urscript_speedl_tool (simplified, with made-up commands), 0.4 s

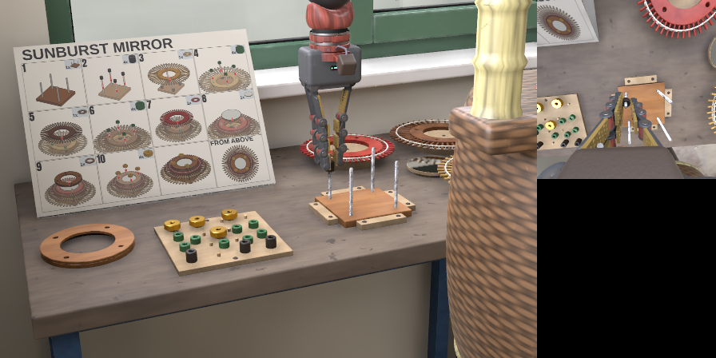R 90 384 1197, 0 100 0, 96 0 29, 13. Camera 474, -1 33 94, 100 3 0

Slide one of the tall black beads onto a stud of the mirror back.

speedl(in_tool([0.000, 0.001, 0.103, 0.00, 0.00, 0.00]), a=5)
rq_move(237)
